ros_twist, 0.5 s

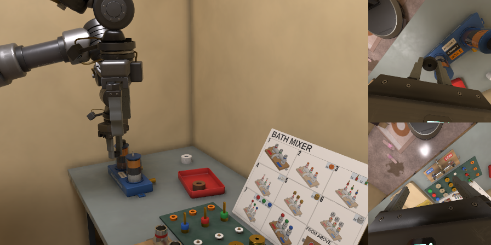R 525 -50 427, 0 0 -100, 0 100 0, 110. L 412 512 153, 0 0 -100, 53 85 0, 32. Base. Camera 630 -770 623, 2 96 -27, 100 -3 -2

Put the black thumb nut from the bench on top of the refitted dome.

right_twist: {linear: {x: 0.000, y: 0.000, z: 0.000}, angular: {x: 0.00, y: 0.00, z: 0.00}}
right_gripper: {position: 0.110}
left_twist: {linear: {x: 0.097, y: 0.038, z: 0.048}, angular: {x: 0.00, y: 0.00, z: 0.29}}
left_gripper: {position: 0.026}
cmd_vel: {linear: {x: 0.000, y: 0.000}, angular: {z: 0.000}}
